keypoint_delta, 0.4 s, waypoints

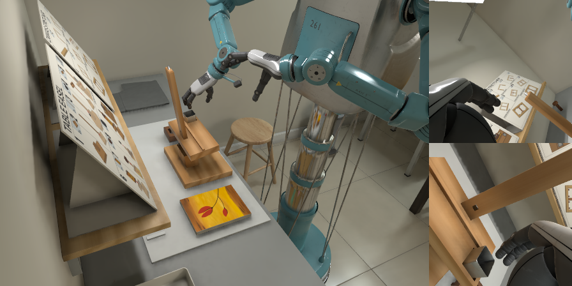R -29 649 1124, -9 93 36, -89 8 -44, 63, tips 15 7 125, 21 85 126, 4 85 126. L 92 403 822, -50 82 28, 71 57 -41, 96, tips 15 12 123, 21 -106 124, 4 -106 125. Camera 895, 3 60 80, 100 -5 0

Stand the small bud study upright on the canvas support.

R508497504508498504494500498t500496500i500504500m500504500 L500500500
